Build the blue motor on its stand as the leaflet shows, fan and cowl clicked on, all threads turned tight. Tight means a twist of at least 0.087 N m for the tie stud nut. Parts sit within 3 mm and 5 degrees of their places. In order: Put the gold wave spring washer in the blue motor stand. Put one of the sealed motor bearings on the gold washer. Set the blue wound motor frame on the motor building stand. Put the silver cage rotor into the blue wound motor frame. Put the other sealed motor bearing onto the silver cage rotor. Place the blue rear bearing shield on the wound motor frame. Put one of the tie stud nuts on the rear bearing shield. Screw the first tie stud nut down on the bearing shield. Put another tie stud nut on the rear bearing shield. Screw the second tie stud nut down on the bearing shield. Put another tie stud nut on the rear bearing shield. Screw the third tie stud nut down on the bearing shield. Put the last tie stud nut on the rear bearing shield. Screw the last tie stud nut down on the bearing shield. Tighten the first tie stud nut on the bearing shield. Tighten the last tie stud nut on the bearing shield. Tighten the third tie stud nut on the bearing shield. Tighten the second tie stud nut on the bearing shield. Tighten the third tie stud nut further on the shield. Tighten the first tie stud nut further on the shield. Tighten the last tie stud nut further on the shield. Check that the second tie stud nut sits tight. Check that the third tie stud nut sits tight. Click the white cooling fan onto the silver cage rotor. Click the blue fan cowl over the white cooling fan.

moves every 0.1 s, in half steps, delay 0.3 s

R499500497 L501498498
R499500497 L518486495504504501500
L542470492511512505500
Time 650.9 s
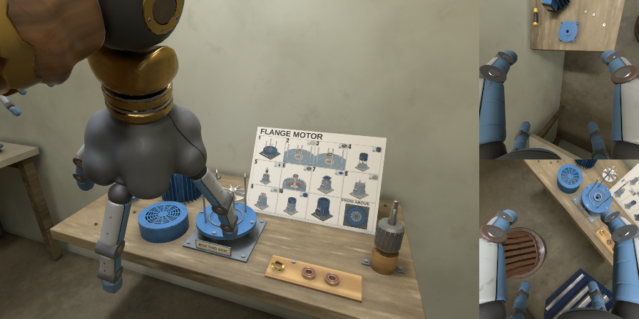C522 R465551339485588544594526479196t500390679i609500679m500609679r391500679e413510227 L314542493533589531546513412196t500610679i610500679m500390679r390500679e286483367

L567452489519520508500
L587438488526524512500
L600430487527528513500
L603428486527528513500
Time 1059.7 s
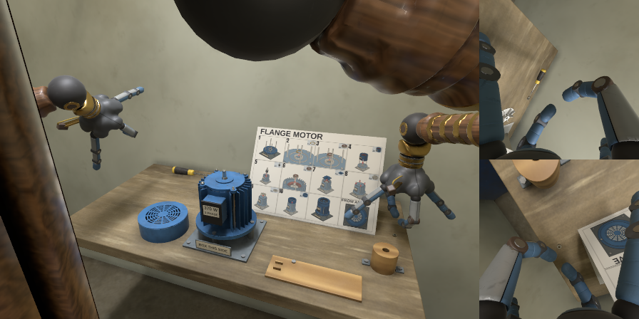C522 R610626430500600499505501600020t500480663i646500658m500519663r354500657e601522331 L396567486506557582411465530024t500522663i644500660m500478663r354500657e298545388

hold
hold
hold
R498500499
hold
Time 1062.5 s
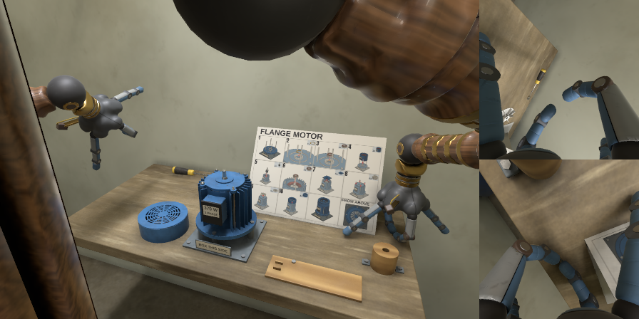C522 R610639430500600500502500600006t500488663i646500658m500513663r354500657e598529334 L396567486506557582411465530024t500522663i644500660m500478663r354500657e298545388

Rt500503499i492500506m500495498r508500507
Ri492500506r508500506
Ri492500506r508500506
hold
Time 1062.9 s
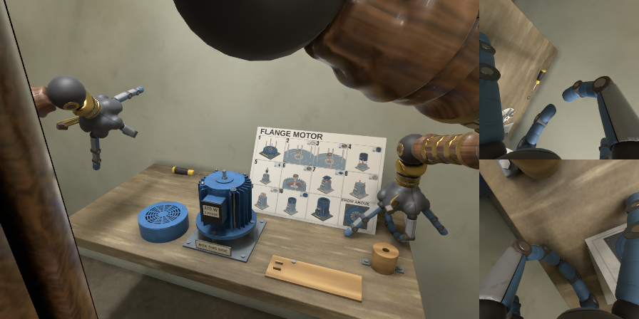C522 R610640430500600500502500600005t500488661i640500662m500513661r359500662e598529334 L396567486506557582411465530024t500522663i644500660m500478663r354500657e298545388

Ri492500505m500495497r507500504
R499500497501500498500t500502498i492500505
R499486497i492500505r505500503
R501468498t500503498i492500505r506500504
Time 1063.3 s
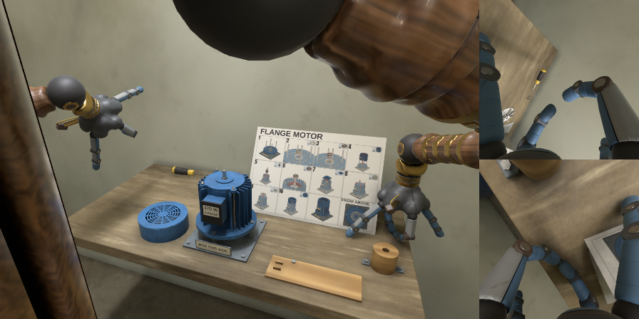C522 R610639430499600500502500600005t500489662i636500665m500513663r367500668e598529334 L396567486506557582411465530024t500522663i644500660m500478663r354500657e298545388

R501442498i493500504r507500504
R499418497i494500504r504500502e520456492
R499392497e524442489
R494376498500498500500i496500503r501500500e523436487
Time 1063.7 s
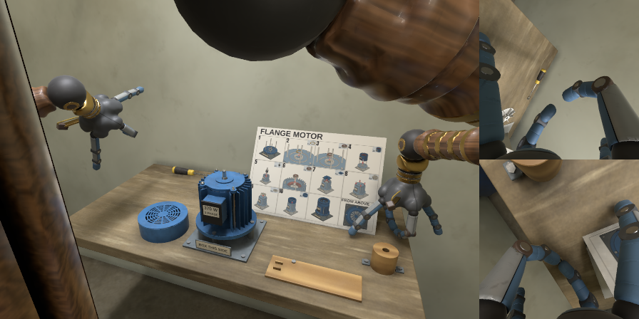C522 R610635430500600501502499600004t500489662i628500670m500512662r375500673e599528332 L397567486506557582411465530024t500522663i644500660m500478663r354500657e298545388

R479370496499486502500e521436490
R456378495499468502500e518434491
R424396495499446502500e513444499
R396418494497426501500e508452506
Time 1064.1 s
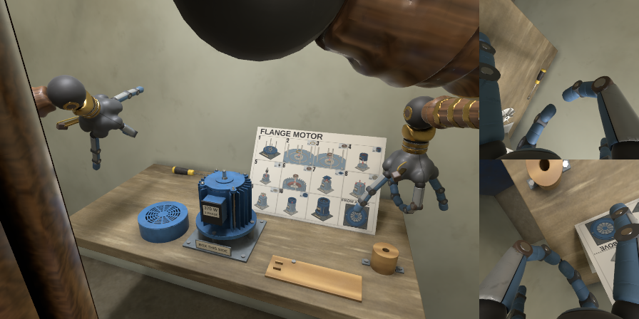C522 R610611430501600501500499600004t500489662i622500674m500512662r378500674e604516328 L396567486506557582411465530024t500522663i644500660m500478663r354500657e298545388

R378438492497414501500e504458515
R371452492499408502500e500468526
R367464491499404502500e496476536
R364474492499404502500e494480542
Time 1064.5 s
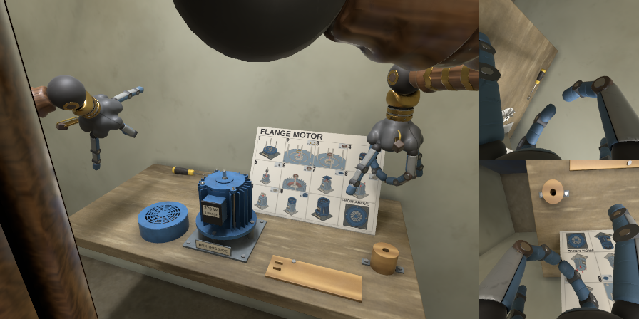C522 R592591428501600501457500590004t500489662i621500675m500512662r379500674e607504326 L396567486505557582411465530024t500522663i644500660m500478663r354500657e298545388

R364480492499404502500e490484551
R364484492499402502500e485484562
R365488490499402502500e481488569
R364490489499404502500e476490576
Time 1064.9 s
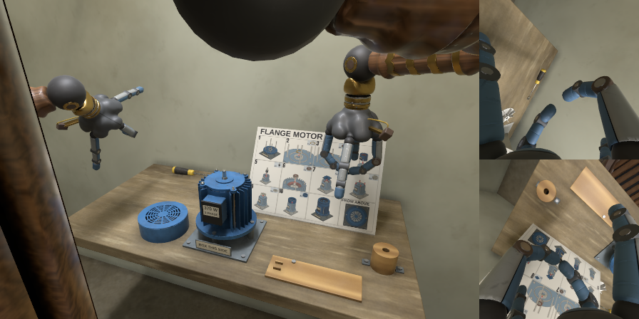C522 R564584427501600501408500540004t500489662i621500675m500512662r379500674e607497331 L396567486505557582411465530024t500522663i644500660m500478663r354500657e298545388

R364490489499404502500e468494584
R365488490500404500500e463492588
R367488491500404500500e454492594
R368490489499404502500e449490596
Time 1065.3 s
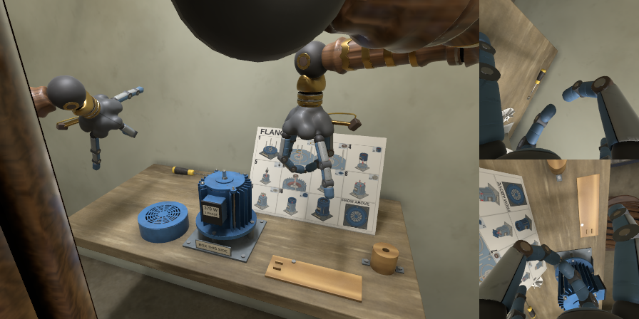C522 R534581425501600500406501467004t500489662i621500675m500512662r379500674e603493346 L396567486505557582411465530024t500522663i644500660m500478663r354500657e298545388

R372492490499408502500e443492594
R384498490499418502500e441500586
R421518493501444503500
R458536494501470503500
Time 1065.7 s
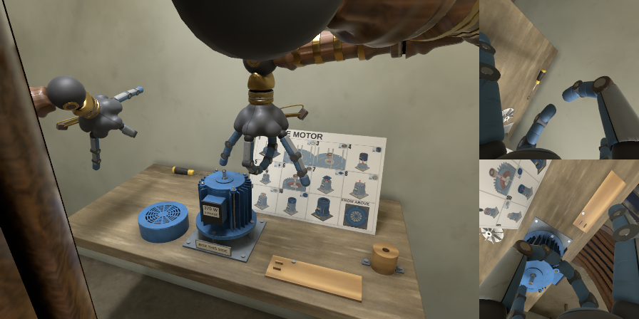C522 R505579423501600500452501412004t500489662i621500675m500512662r379500674e593491366 L396567486506557582411465530024t500522663i644500660m500478663r354500657e298545388

R489526495501488503500
R501508496
hold
hold
